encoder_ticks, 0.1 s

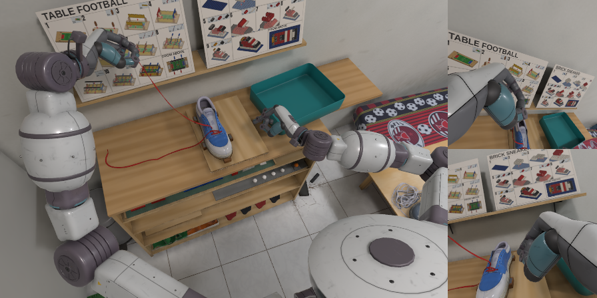R joints 92 59 -65 128 7 -50 116, 765 -104 964, 52 63 -57, 85 -33 41, 0, tips 29 54 100, 26 59 154, 9 55 93. L joints 115 44 -29 82 87 -80 52, 854 256 1319, 5 -81 -58, -100 -4 -3, 0, tips 24 -50 134, 28 -65 136, 9 -56 79. Torso joints 315. Base. Camera 176 271 1826, 51 -20 -84, -37 -93 0
3093,2715,1308,3505,2131,1477,3371,0,29,54,100,26,59,154,9,55,93,3353,2544,1718,2981,3035,1143,2645,0,24,-50,134,28,-65,136,9,-56,79,315,0,0,2048

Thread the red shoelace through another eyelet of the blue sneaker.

3092,2715,1308,3505,2129,1477,3372,0,29,54,100,26,59,154,9,54,93,3335,2566,1724,2921,3048,1135,2556,0,25,-61,128,30,-54,129,9,-56,79,316,0,0,2048
